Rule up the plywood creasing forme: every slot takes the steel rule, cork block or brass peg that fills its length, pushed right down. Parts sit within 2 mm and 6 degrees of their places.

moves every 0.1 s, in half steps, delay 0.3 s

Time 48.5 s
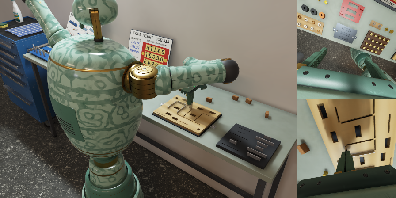C532 R545689541499600501435500424001e569610477 L408614626500600501584500446110e359555573

R499510498
R499510498
R502510499
R502510499
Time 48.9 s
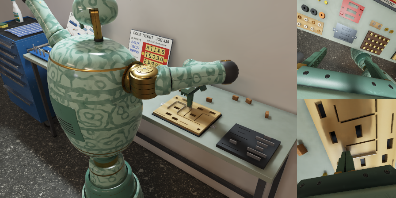C532 R545692542499600501435500424001e569611477 L408614626500600501584500446110e359555573

R499506498
hold
hold
R499502498498500501512
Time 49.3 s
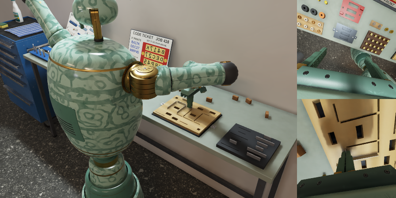C532 R545694541499600501435500424001e569613477 L408614626500600501584500446110e359555573

R499500498
R500498500
R500496500
R500494500
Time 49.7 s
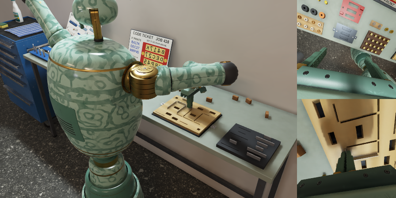C532 R545694541499600500435499424013e569613477 L408614626500600501584500446110e359555573

R500492500
R500486497
R502480493
R513476477
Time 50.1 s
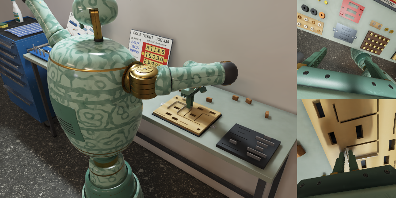C532 R545694541499600500436499424013e569613477 L408614626500600501584500446110e359555573

R525474458500500500507
R541476428
R553480406
R559486394
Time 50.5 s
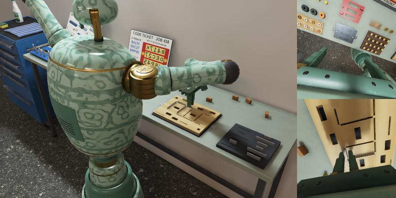C532 R547689538499600500436499424013e571609471 L408614627500600501584500446110e359555573

R561492390
R564496390
R566500389
R564502387
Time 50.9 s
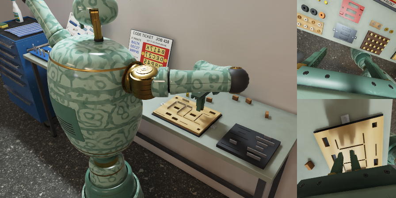C532 R559685518499600501436500424020e571609445 L408614626500600501584500446110e359555573

R563502388
R559502394
R557504400
R543508424
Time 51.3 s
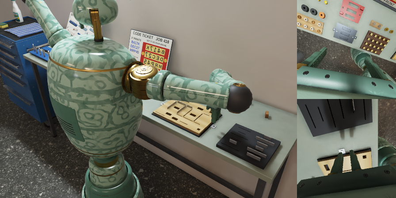C532 R573685494499600501436500423020e563611421 L408614626501600501584500446110e359555573

R528510448
R516510475
R505508491
hold
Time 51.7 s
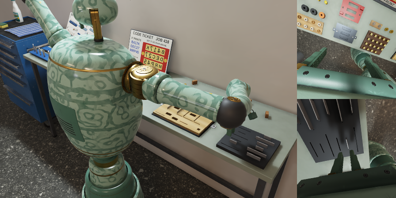C532 R584686475499600501436500423020e555612409 L408614626500600501584500446110e359555573

R500502500
hold
hold
R498512501
